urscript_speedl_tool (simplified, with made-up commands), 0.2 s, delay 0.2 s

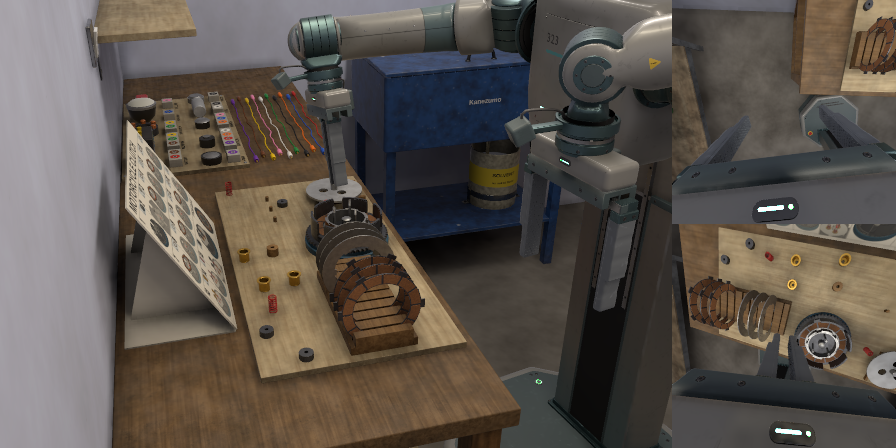R -6 549 1234, 12 97 -19, -31 22 92, 16. L 275 472 766, 0 100 0, -41 0 91, 128. Base. Camera 1552, -1 46 89, 100 2 0

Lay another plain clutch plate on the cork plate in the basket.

right: speedl(in_tool([-0.006, -0.125, 0.085, -0.22, 0.07, 0.07]), a=5)
right: rq_move(224)
left: speedl(in_tool([0.000, -0.004, 0.002, 0.00, 0.00, 0.00]), a=5)
left: rq_move(0)
set_base([0.000, 0.000, 0.00])
